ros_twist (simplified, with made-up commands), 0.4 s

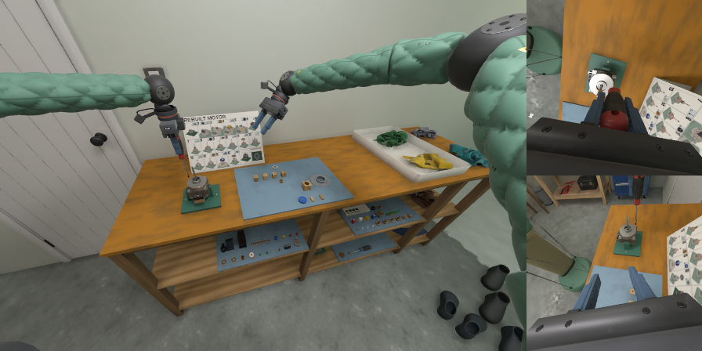R 819 75 1161, -46 55 -70, 77 64 0, 50. L 723 382 1112, 0 0 -100, 94 35 0, 33. Camera 151 11 1460, 77 6 -63, 7 -100 0

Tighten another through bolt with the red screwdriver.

right_twist: {linear: {x: 0.000, y: 0.000, z: 0.000}, angular: {x: 0.00, y: 0.00, z: 0.00}}
right_gripper: {position: 0.050}
left_twist: {linear: {x: -0.001, y: 0.000, z: -0.025}, angular: {x: 0.00, y: 0.00, z: 0.00}}
left_gripper: {position: 0.018}
